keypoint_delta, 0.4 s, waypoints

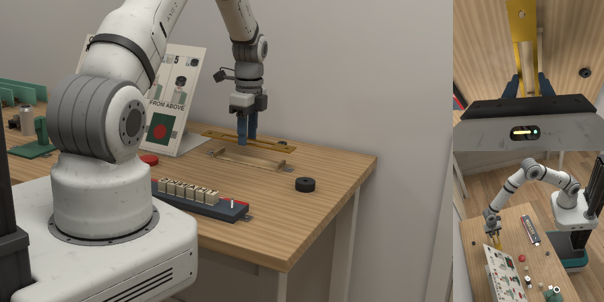R 60 443 1293, 0 100 0, 49 0 87, 41. Base. Camera 513, 1 35 94, 100 -2 0

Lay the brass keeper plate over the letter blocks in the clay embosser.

R425481369504500509495500492 B500500500
